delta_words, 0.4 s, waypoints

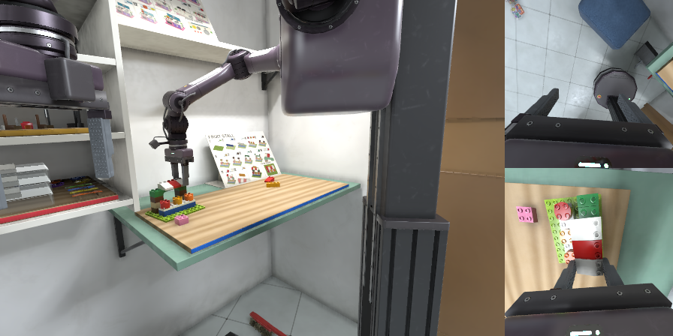R -269 196 877, -1 100 1, -78 -1 63, 47. L -203 49 250, 0 100 0, 19 0 98, 110. Base. Camera 308, -1 17 98, 100 4 0

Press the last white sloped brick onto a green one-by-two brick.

R away 1 tipaway 0 open 15 L left 2 away 1 tipaway 0 B500500500
